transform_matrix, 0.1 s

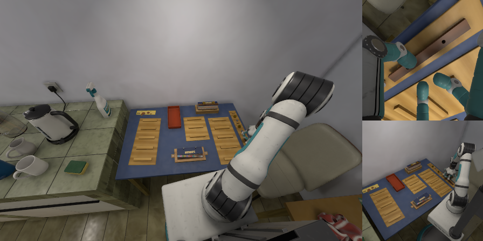R 350 -416 57, 0 0 -100, 21 98 0, 33, tips 0 -26 132, 112 -36 130, 13 19 132, -14 19 132, -113 -36 129. Base. Camera 16 165 844, 62 -15 -77, -24 -97 0
matrix: -0.978 0.210 0.001 0.350 0.210 0.978 0.001 -0.416 -0.001 0.001 -1.000 0.057; gripper: 0.033; thumb: 0.000 -0.026 0.132; index: 0.112 -0.036 0.130; middle: 0.013 0.019 0.132; ring: -0.014 0.019 0.132; little: -0.113 -0.036 0.129
base: 0.000 0.000 0.000

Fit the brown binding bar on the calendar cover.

matrix: -0.984 0.176 -0.001 0.349 0.176 0.984 -0.006 -0.417 0.000 -0.007 -1.000 0.043; thumb: 0.000 -0.027 0.133; index: 0.113 -0.037 0.130; middle: 0.013 0.019 0.133; ring: -0.014 0.020 0.132
